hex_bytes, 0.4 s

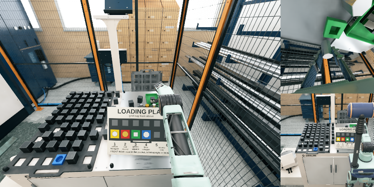R 262 637 820, 43 82 37, -66 1 75, 34. Base. Camera 708, 0 54 84, 100 0 0

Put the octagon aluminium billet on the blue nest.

74B9374437BA8007A8D0C800800800
